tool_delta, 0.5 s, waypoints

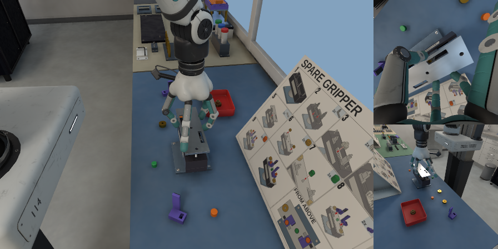R 11 434 534, 0 100 -2, 99 0 17, 62, tips 0 -37 146, 116 -38 126, 23 33 147, -23 33 148, -114 -37 128. Camera 548, 0 64 77, 100 0 0

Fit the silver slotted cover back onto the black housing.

R500500506500500500485t500511496i500500499m498492498r503492498l500500500
